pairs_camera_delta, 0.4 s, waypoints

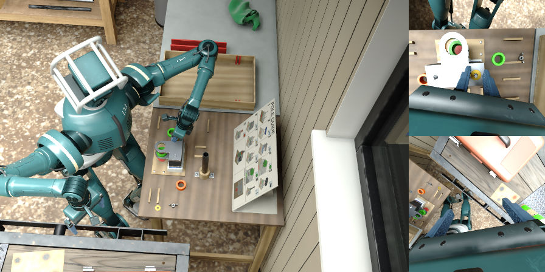R -380 266 1549, -4 54 84, -62 64 -44, 110. L -125 1 2073, -32 43 84, 31 -79 53, 28. Base. Camera 1871, 4 -54 -84

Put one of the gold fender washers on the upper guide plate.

R: position x=+0 y=+0 z=+0 | L: position x=+0 y=-2 z=-4 grip=+10 | base forward=+0 left=+0 turn_left=+0.0
